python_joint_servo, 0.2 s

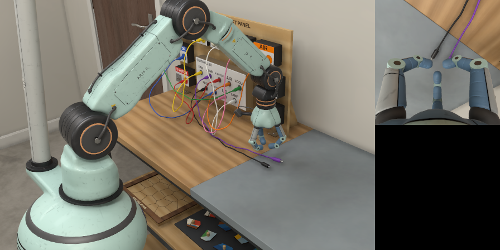R joints 8 40 89 2 44 -9, 540 -73 69, 0 1 -100, 100 0 0, 22, tips 0 -19 133, 16 10 133, -17 9 133. Torso joints 290. Base. Camera -422 -962 828, 53 72 -45, 78 -62 -7
arm.servo_j([0.134, 0.703, 1.557, 0.033, 0.764, -0.160])
arm.gripper.move(0.022)
arm.move_thumb(0.000, -0.019, 0.133)
arm.move_index(0.016, 0.010, 0.133)
arm.move_middle(-0.017, 0.009, 0.133)
torso.move(0.290)
base.move(0.000, 0.000, 0.000)

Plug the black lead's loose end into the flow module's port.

arm.servo_j([0.115, 0.769, 1.566, 0.032, 0.688, -0.173])
arm.gripper.move(0.023)
arm.move_thumb(0.000, -0.020, 0.132)
arm.move_index(0.017, 0.010, 0.132)
arm.move_middle(-0.017, 0.010, 0.132)
